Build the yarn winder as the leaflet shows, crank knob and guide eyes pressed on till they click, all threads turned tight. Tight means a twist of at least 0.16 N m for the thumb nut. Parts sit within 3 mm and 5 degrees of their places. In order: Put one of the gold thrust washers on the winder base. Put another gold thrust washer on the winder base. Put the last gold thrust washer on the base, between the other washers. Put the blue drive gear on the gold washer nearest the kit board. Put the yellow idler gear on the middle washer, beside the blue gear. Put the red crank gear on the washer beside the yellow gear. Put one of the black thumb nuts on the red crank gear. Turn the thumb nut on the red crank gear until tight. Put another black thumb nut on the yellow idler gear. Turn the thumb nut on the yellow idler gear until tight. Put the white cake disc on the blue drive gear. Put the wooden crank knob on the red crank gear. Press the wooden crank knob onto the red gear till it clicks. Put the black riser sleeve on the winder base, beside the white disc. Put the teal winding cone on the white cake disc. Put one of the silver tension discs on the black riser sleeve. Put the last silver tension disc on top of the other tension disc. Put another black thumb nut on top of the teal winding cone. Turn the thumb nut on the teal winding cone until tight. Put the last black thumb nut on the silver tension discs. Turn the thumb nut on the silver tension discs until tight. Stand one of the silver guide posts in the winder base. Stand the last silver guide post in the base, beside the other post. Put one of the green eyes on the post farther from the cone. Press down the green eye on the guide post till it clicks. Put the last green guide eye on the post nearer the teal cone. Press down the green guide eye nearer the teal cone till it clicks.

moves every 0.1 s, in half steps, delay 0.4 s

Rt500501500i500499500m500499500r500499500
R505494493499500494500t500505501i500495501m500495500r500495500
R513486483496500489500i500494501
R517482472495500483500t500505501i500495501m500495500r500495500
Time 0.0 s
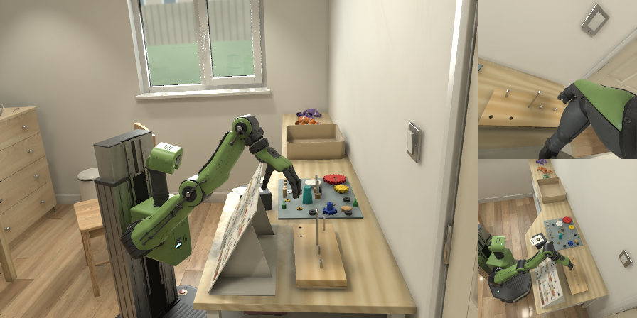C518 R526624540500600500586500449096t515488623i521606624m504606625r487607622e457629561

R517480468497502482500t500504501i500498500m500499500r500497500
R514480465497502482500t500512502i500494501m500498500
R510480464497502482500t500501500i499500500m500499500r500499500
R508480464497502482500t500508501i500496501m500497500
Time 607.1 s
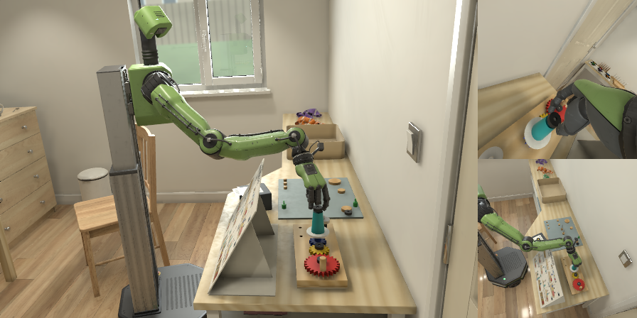C518 R554640539503600497527496404004t500533624i530559625m506545569r489541561e474598586

Rt512510498i493488495
Rt512511498
Rt513512497
Ri495487495
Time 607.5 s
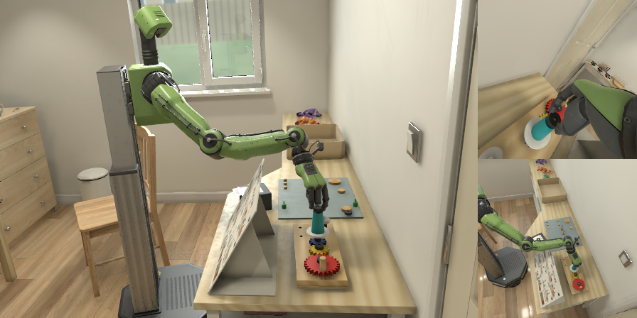C518 R554639539503600497527496404005t503532624i528559625m506545569r489541561e474598586

hold
Rt511514497
Rt500499499i501501499
Rt498496499i502504499
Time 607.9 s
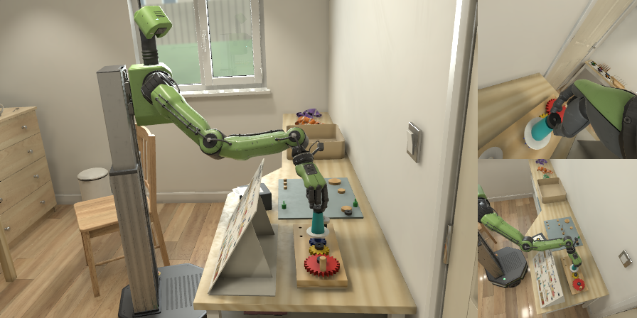C518 R554639539503600497527496404009t505529625i525562626m506545569r489541561e474598586

Ri502503499
Rt496500500i504500500
Rt494503500i506497500
Rt493505500i507495500
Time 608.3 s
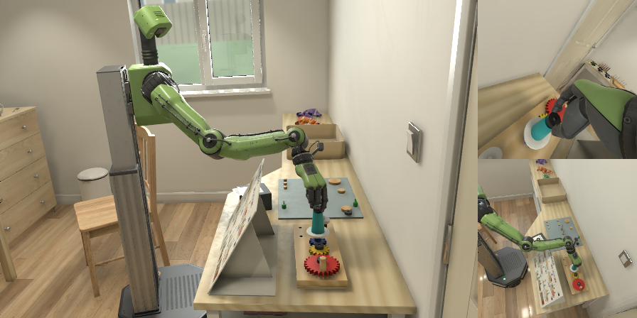C518 R554639539503600497527496404013t507527624i523564626m506545569r489541561e474598586

R500500500t495506500i504494500
Rt502508500i499492499
Rt509513499i494488497
Rt512514498i492486495
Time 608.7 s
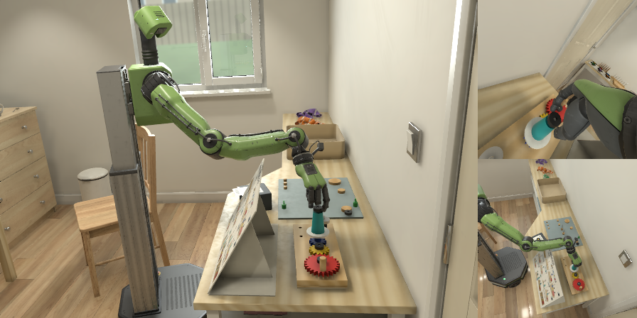C518 R554639540503600497527496404013t501527624i529564625m506545569r489541561e474598586

Rt513509499i493489496
hold
Ri494489496
Rt511509499
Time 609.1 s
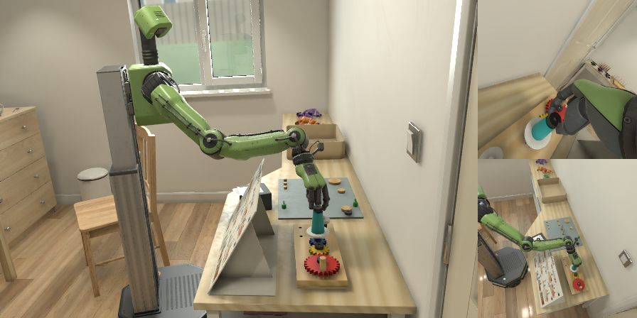C518 R554640539503600497527496404002t501534624i530558625m506545569r489541561e474598586

hold
hold
Ri495489496
hold
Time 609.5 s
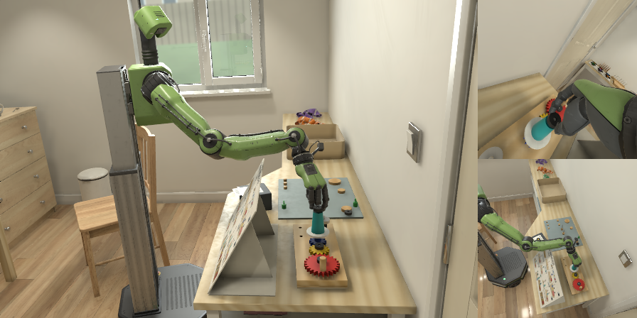C518 R554640539503600497527496404005t503532625i528559625m506545569r489541561e474598586

hold
Rt507513498
Rt501506499i500494498
Rt496499499i504501499
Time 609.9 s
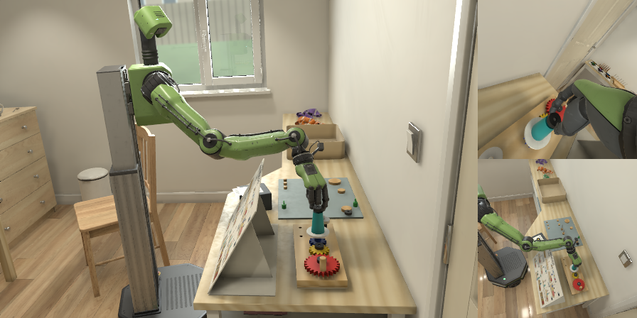C518 R554639539503600497527496404006t504531625i527560626m506545569r489541561e474598586

Rt496497499i503503499
Rt501495500i499505500
Rt507493500i492506500
Rt513494500i488506500
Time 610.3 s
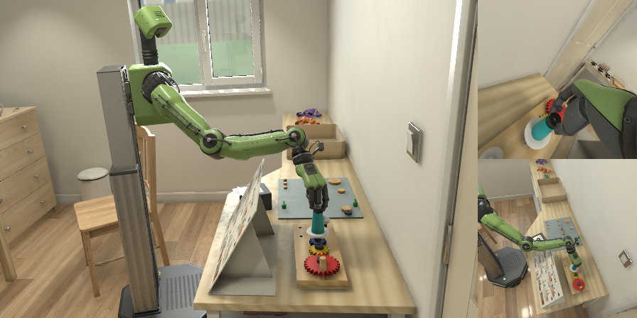C518 R554639539503600497527496404006t503531625i528560626m506545569r489541561e474598586

R500502500t501500500i499500500
Rt500501500i500501500m500499501r500500501
Rt505500500i495502500m500499504r501499504
Rm500499504r501499505
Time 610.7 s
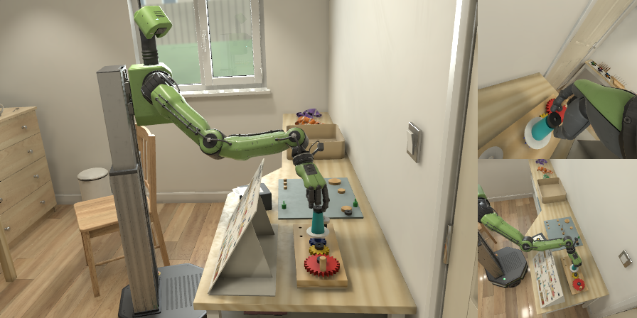C518 R554640539503600497527496404015t505526624i524566625m506545569r489541561e474598586

Rt506507500i494500500m500499504
Rt503502500i498497500
Rt501500500
Ri500496500
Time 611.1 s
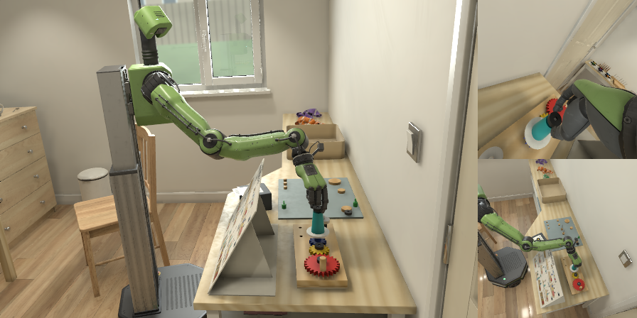C518 R554640539503600497527496404017t511525624i519569625m506544572r490540564e474598586

Ri500496500
Ri500496500
Rt501504499i500498499
Rt501510498i501493498m500500498r500501498
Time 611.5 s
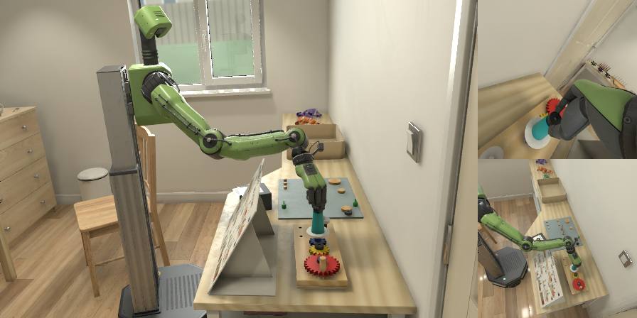C518 R554640539503600497527496404015t514525625i515566625m506543574r490540566e474598586

Rt502515496i502488496m500500497r500500497
Rt501516496i502487496m500500497r500500497
Rm500500497r500500497
Rm500500497r500500497
Rm500500497r500500497
Rm500500497r500500497
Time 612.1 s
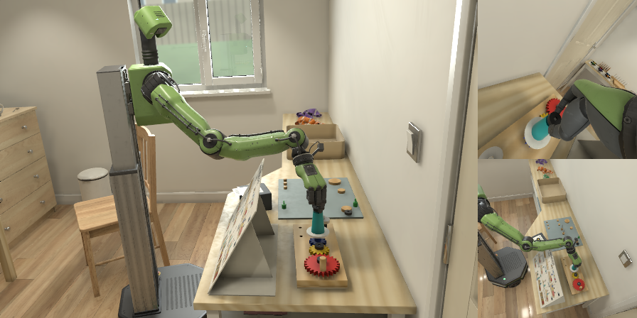C518 R554640539503600497527496404012t515527624i516564625m507544572r490540564e474598586

hold
Rm500500497r500501497
hold
Rm500500497
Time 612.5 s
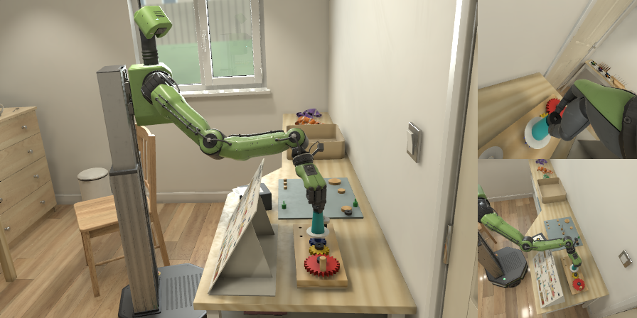C518 R554640539503600497527496404012t515527624i516564625m507544569r490540560e474598586

Rm500500497r500501499
hold
Rm500501499r500501499
hold
hold
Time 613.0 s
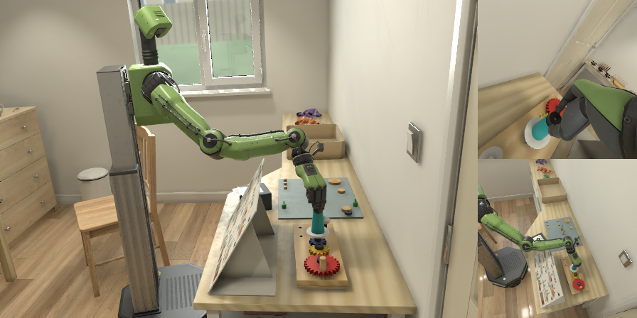C518 R554640539503600497527496404012t515527624i516564625m507544565r490541557e474598586

hold
hold
R501498502
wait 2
Rt501513497m500500501r500500501
Rt500499500i500501500m500500502
Rt500495500i501505500m500500503r500499502
Rt495496500i505504500r500499502
Rt489500500i510500500m500500502r500499503
Rt485506500i514495500m500500502
Rt487508500i512492500r500500502
